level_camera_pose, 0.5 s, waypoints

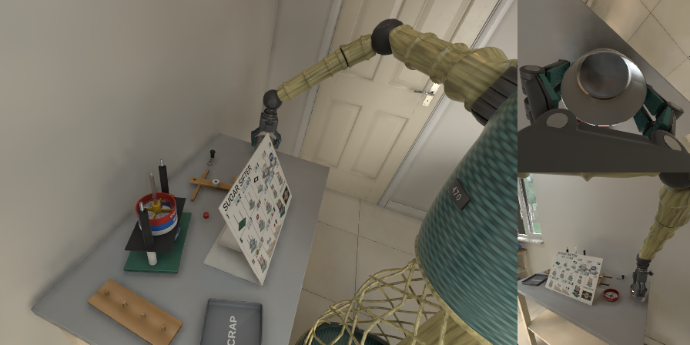R 120 659 1077, 0 100 -1, 100 0 1, 105. Base. Camera 720, 8 61 79, 99 -14 0
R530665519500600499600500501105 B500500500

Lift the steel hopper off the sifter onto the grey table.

R530666519499600500600501501096
